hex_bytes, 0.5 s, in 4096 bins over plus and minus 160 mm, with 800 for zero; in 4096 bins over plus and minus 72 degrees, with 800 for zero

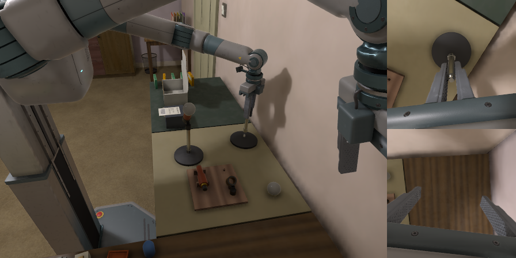R 248 263 199, 28 96 -4, -5 -3 -100, 128. L 252 562 901, 0 100 0, 70 0 72, 15. Base. Camera 1494, 0 58 81, 100 0 0

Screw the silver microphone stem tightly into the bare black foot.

80080080080080080000080C80A8CB800800800FFF800800800
